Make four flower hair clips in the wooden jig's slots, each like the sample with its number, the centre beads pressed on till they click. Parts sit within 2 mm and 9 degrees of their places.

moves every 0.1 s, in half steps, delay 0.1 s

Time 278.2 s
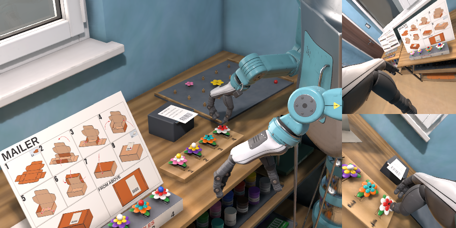C529 R535724640500600500423500563023t515528624i524566625m507565625e610685672 L534672471500600500600500502096t515512623i521394624m504394625e625610444

R565506591500512500500
R564506592501512498500e570430568
R562504591503512499500e565424562
R562504591502512501500
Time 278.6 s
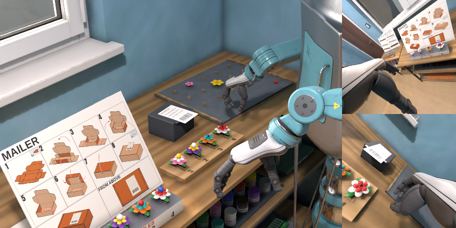C529 R549725659500600500428500570023t515528624i524566625m507565625e625670686 L534672471500600500600500502096t515512623i521394624m504394625e625610444

R562506591500512500500
R561506593501512498500
R560506595503512499500e553414525
R560506595502512501500e553420511
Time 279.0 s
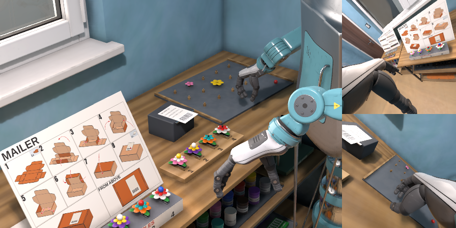C529 R563726681500600500435500576023t515528624i524566625m507565625e638652693 L534672471500600500600500502096t515512623i521394624m504394625e625610444

R560506595500512500500e566442479
R560506595500512500500e571466454
R559504596503512499500e569490435
R557504595503512499500e559502433
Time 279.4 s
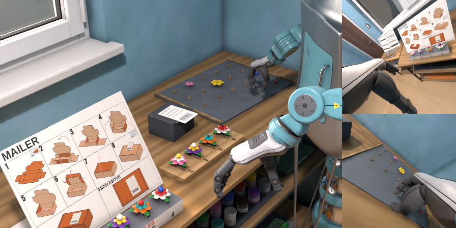C529 R573727699500600500441500581023t515528624i524566625m507565625e652643686 L534672471500600500600500502096t515512623i521394624m504394625e625610444

R557506595500512500500e542506444
R556506597500510500500e527502463
R554506596502510501500e514502478
R552506592502508501500e506500492
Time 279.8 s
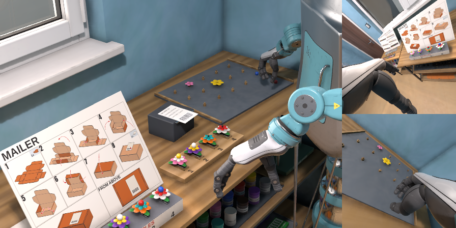C529 R587729721500600499448500586023t515528624i524566625m507565625e658643678 L534672471500600500600500502096t515512623i521394624m504394625e625610444

R547508584501506498500e499500502
R535512564e494510501
R521516538502502501500e493520496
R511512517e497516493
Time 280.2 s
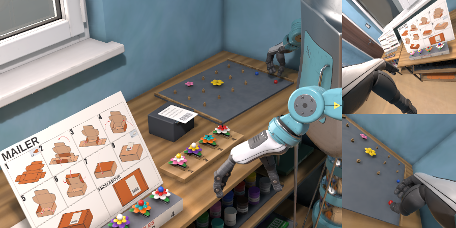C529 R593731733500600500450500587023t515528624i524566625m507565625e657645678 L534672471500600499600500502096t515512623i521394624m504394625e625610444

Re501506496
hold
hold
R500512500e496514495
R498522499e494524491
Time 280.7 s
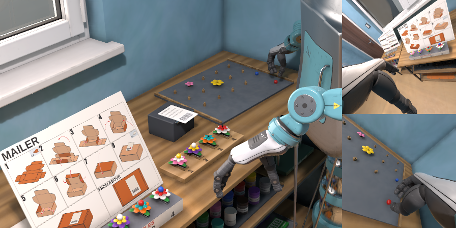C529 R593732733500600500450500587023t515528624i524566625m507565625e657646677 L534672471500600499600500502096t515512623i521394624m504394625e625610444

R498528499e492532487
R500528500e492530487
R498526499e491524492
R500524500e491520496
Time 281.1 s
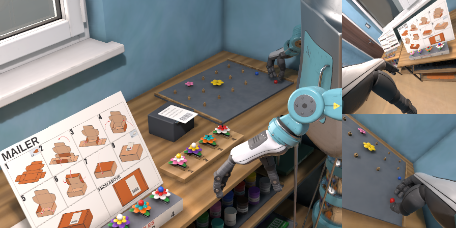C529 R593737733500600500450500587023t515528624i524566625m507565625e655652675 L534672471500600499600500502096t515512623i521394624m504394625e625610444

R500514500e494512498
Re498504499
hold
hold
Rt500505500i500496500m500496500
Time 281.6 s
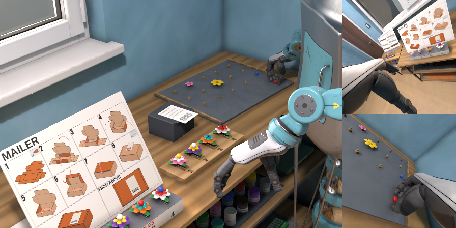C529 R593740733500600500450500587023t515528624i524566625m507565625e655653675 L534672471500600499600500502096t515512623i521394624m504394625e625610444

hold
Ri500496500m500496500
Rt500504500i500496500m500496500
Ri500496500m500496500
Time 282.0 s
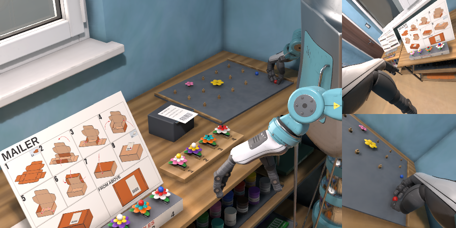C529 R593740733500600500450500587012t515534624i524560625m507560625e655653675 L534672471500600499600500502096t515512623i521394624m504394625e625610444

Rt500503500i500496500m500496500
Rt500504500i500495500m500496500
Rt500499500i500495500m500501500
Rt500503499i499499499m500499499
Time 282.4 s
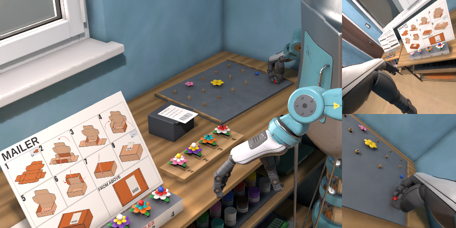C529 R593740733500600500450500587009t515533625i524557626m507558625e655653675 L534672471500600499600500502096t515512623i521394624m504394625e625610444

R500502500t500507498i499499499m499497499
Rt500506498i499500499m500498499
hold
Ri500498499m500498499
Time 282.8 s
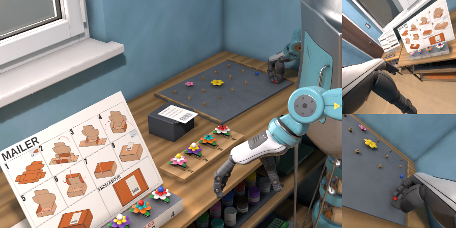C529 R593740733500600500450500587008t515535624i523558625m507558625e655653675 L534672471500600500600500502096t515512623i521394624m504394625e625610444

hold
Rt501505499
R500498500
R499482497e506496494
R494468491e511492491
